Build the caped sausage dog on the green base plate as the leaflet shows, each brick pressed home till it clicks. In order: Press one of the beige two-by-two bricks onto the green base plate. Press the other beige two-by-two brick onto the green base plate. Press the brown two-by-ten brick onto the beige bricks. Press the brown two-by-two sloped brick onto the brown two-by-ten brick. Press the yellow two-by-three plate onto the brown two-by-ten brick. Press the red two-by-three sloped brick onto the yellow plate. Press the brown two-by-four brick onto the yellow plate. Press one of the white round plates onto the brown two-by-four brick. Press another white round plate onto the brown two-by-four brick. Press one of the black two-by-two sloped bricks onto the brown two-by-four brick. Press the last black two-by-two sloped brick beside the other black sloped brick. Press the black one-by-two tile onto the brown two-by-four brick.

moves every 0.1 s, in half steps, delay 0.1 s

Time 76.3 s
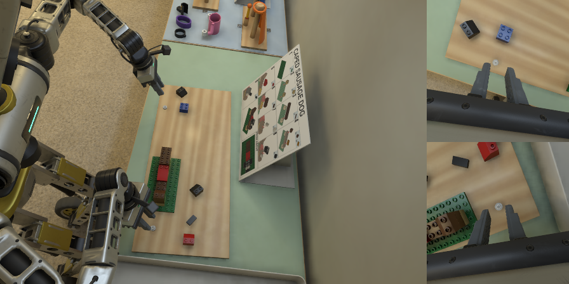C555 R479723331536593491476500403026e458667264 L477710448539592503508500400026e401652493

R514534497e498506501
R511528499
R506520499
R504510498
R502504499
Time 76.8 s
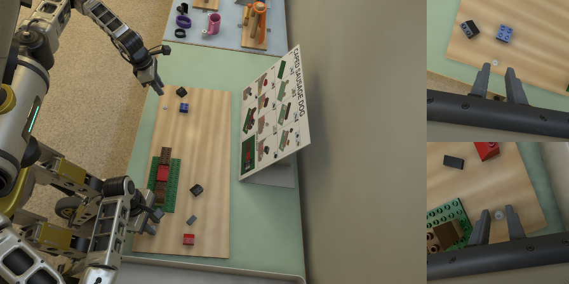C555 R482731331536593491476500403026e457670264 L477710448539592503507500400026e401652493

hold
hold
R500500500500500500474
hold
hold
hold
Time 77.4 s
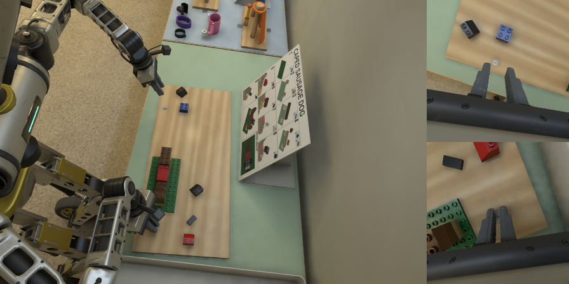C555 R482731331536593491476500403009e457670264 L477710448539592503507500400026e401652493

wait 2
R500478500
R501452502
R502428508500492500500
R502418520500484500500
R506430549498480501500
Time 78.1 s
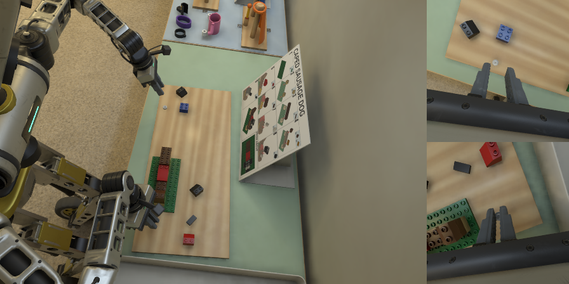C555 R483721331537593492478501402008e458666264 L477710448539592503507500400026e401652493

R509452579498478501500e546474564
R512474596500480500500e548484583
R512488601500482500500e542494589
R513492602502482499500
R514494604502480499500
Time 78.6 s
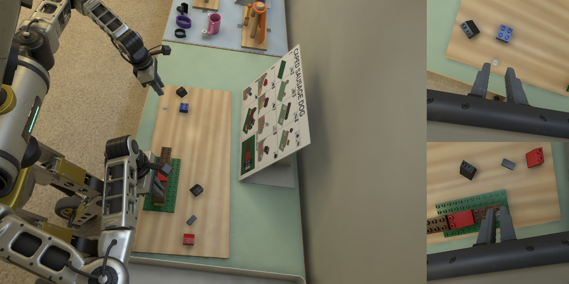C555 R485710352537593498497499400008e469660281 L477710448539592503507500400026e401652493

R514494604502480499500
R513494602502482499500
R511500592502484499500
R509508579500484500500
R506518549500488500500
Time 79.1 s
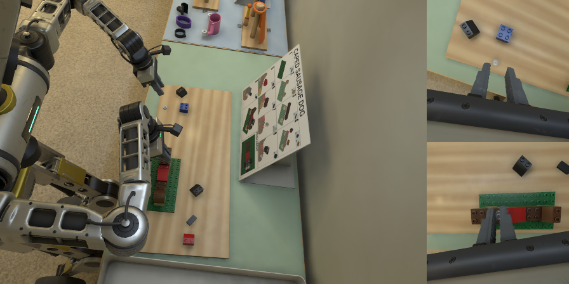C555 R488708380537593505514500401008e474660305 L477710448539592503508500400026e401652493

R503522519502494499500
R502514504
R499504498500498500500
hold
hold
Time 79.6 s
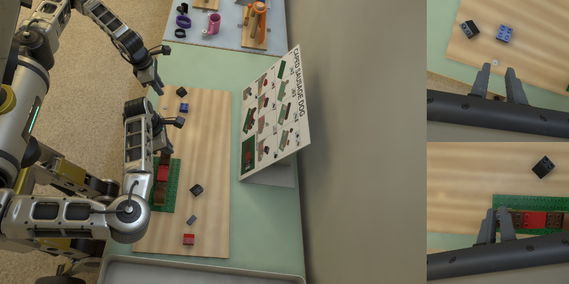C555 R489712387536593508521500402008e473661311 L477710448539592503507500400026e401652493

R502502499
hold
R500504500
R500506500
R500512500
